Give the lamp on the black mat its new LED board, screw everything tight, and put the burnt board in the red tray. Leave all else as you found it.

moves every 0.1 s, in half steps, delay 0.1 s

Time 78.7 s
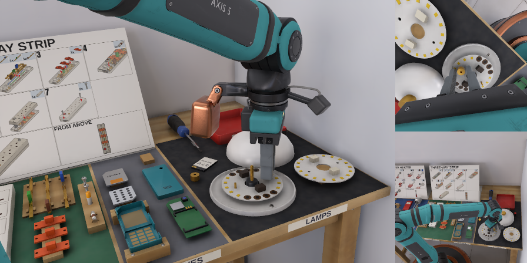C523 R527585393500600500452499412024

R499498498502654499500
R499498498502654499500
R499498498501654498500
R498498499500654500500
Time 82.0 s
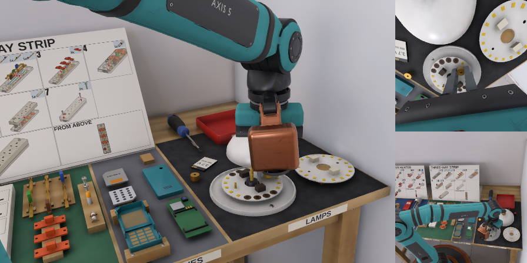C523 R527585393500600500600500494016

R498498499500346500500
R498498499500346500500
R498498499500346500500
R498498499500346500500
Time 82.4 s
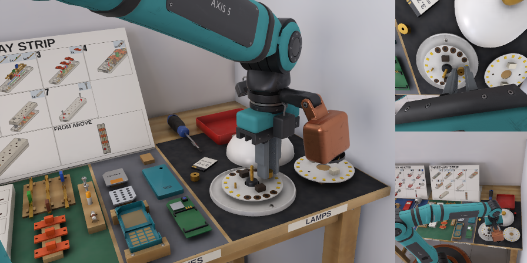C523 R527585393500600499573500569016

R498498499500346500500
R499498498500344500500
R499498498500344500500
R499498498500344500500
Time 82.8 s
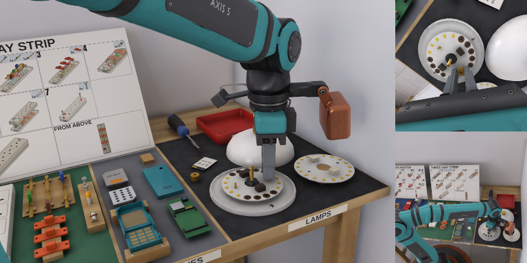C523 R527585393500600500498500600016

R499498498500346500500
R499498498500346500500
R499498498500346500500
R499498498500346500500
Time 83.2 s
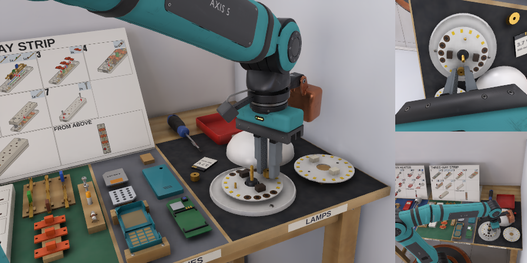C523 R527585393500600500424500565016

R499498498500346500500
R499498498500344500500
R499498498500344500500
R499498498500344500500
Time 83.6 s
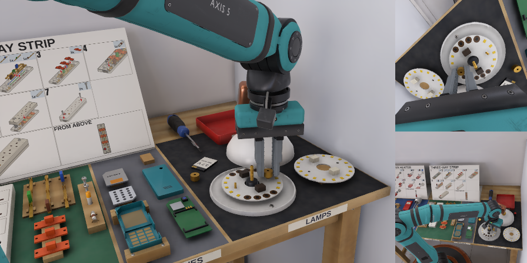C523 R527585393500600501401500488016

R499498498500346500500
R499498498500346500500
R499498498500346500500
R499498498500344500500
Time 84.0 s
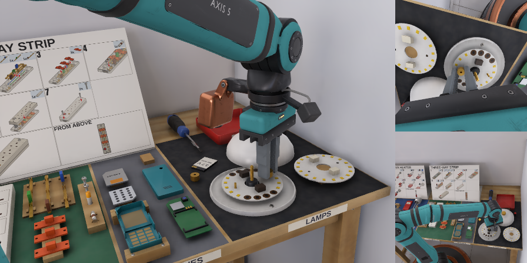C523 R527585393500600501442500418016

R499498498500344500500
R499498498501346498500
R501498498501354498500
R501498498501392498500
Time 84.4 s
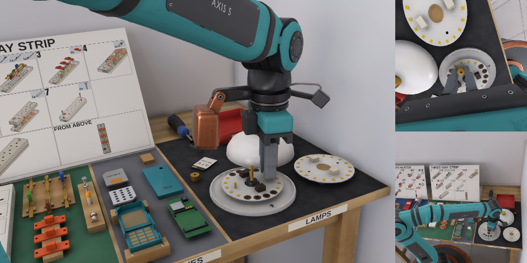C523 R527585393499600500522500403016

R501498498500436500500
hold
hold
hold
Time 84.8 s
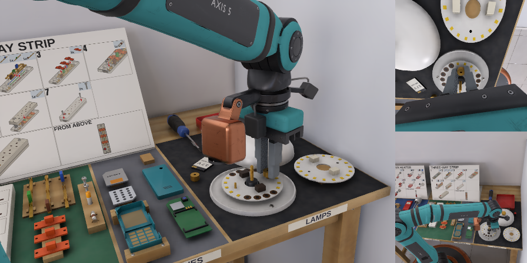C523 R527585393499600500564500423016

hold
R498498499500502500510
R498498499500512500507
R498498499500552500500
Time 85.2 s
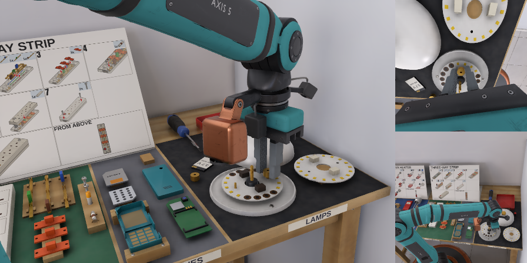C523 R527585393499600500565500424026

R499498498500594500500
R501498498500630500500
R501498498500646500500
R500498500500652500500
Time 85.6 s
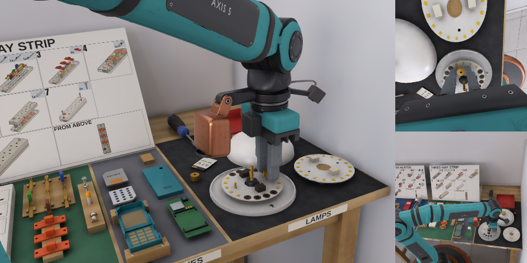C523 R527585393499600500531500405023

R498498499500654500500
R498498499500654500500
R499498498501654498500
R499498498501654498500
